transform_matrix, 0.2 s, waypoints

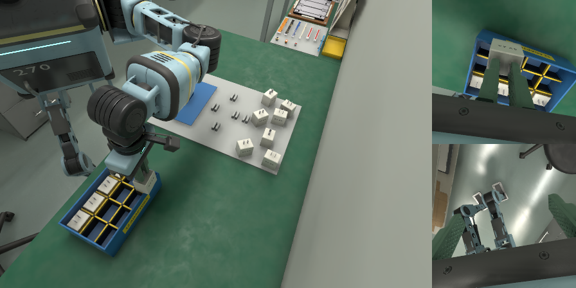R 280 -298 258, 0 0 -100, -26 -97 0, 110. L 581 146 156, -1 0 -100, 72 -70 -1, 13. Base. Camera 908 152 682, -51 29 -81, 43 90 5
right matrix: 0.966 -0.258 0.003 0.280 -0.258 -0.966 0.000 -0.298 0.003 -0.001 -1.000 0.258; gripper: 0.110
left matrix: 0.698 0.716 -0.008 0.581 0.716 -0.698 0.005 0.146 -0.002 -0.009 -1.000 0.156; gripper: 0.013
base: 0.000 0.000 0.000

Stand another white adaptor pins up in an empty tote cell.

right matrix: 0.966 -0.258 0.004 0.280 -0.258 -0.966 0.001 -0.299 0.003 -0.002 -1.000 0.258
left matrix: 0.729 0.685 -0.005 0.593 0.685 -0.729 -0.004 0.092 -0.006 -0.001 -1.000 0.155; gripper: 0.000
